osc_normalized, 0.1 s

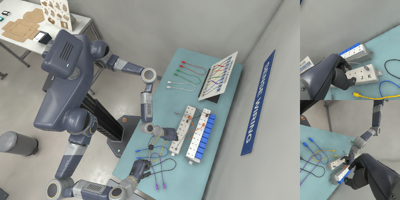R 401 -372 307, 56 10 -82, -17 99 0, 14, tips 15 26 124, 15 68 125, 6 43 74, -10 40 66, -22 39 59. L 518 -175 127, 18 1 -98, -98 4 -18, 15, tips 15 -26 124, 15 -68 125, 6 -44 74, -10 -40 66, -22 -39 59. Base. Camera 522 -411 1222, -15 42 -89, 99 11 -12

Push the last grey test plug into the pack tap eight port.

[0.000, 0.000, 0.000, 0.000, 0.000, 0.000, 0.71, 0.000, 0.000, 0.000, 0.000, 0.000, 0.000, 0.000, 0.000, 0.000, 0.000, 0.000, 0.000, 0.000, 0.000, 0.000, 0.004, 0.023, 0.003, -0.067, 0.020, 0.091, 0.71, 0.000, 0.000, 0.000, 0.000, 0.000, 0.000, 0.000, 0.000, 0.000, 0.000, 0.000, 0.000, 0.000, 0.000, 0.000, 0.000, 0.000, 0.000]
